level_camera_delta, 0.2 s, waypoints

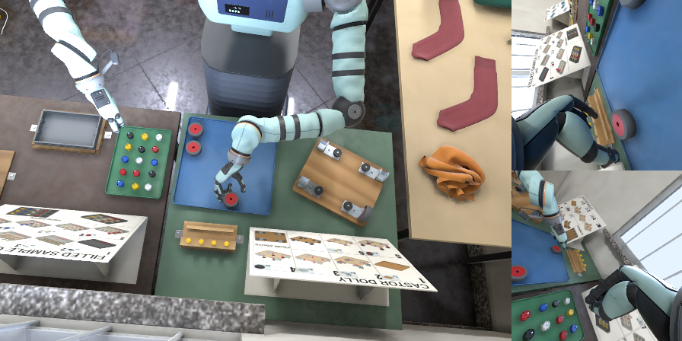R -305 853 410, 7 99 -15, 46 -17 -87, 0, tips 9 36 102, 19 38 104, 3 42 106. L -10 1006 269, 28 76 -58, 90 0 43, 39, tips 13 -4 104, 13 -75 106, 5 -37 62. Base. Camera 1065, 6 94 32, 100 -6 0

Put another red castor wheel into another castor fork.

R501499500500499499500t500500500i500499500m500499500 L497507500500500501501t500501500i500500500m500500500 B500500500
